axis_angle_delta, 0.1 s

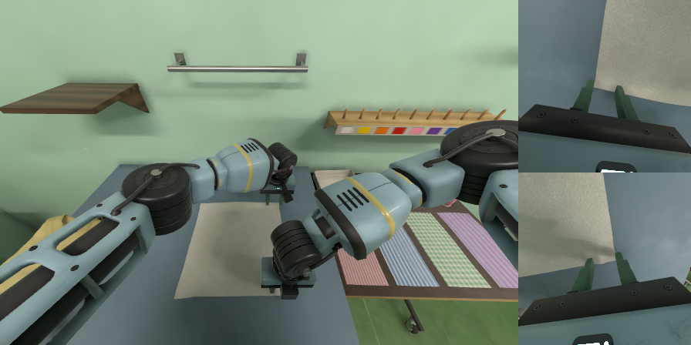R 310 -57 25, -5 3 -100, 2 -100 -3, 38. L 581 -55 24, 4 3 -100, -1 100 3, 38. Base. Head 0 43. Camera 189 0 535, 73 0 -68, 0 -100 0

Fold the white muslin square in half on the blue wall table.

right position: 0.0 -0.2 -0.8
left position: -0.1 -0.2 -0.8
base: 0.0 0.0 0.0
